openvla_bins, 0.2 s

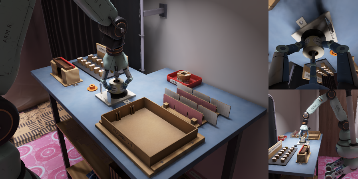R -70 -24 949, 0 74 67, -92 -26 29, 52, tips 0 -33 146, 29 17 146, -29 17 146. Base. Camera 481, -3 -88 -47

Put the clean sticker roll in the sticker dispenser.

128 132 130 128 128 128 66 128 128 128 128 128 128 128 128 128 128 128 128
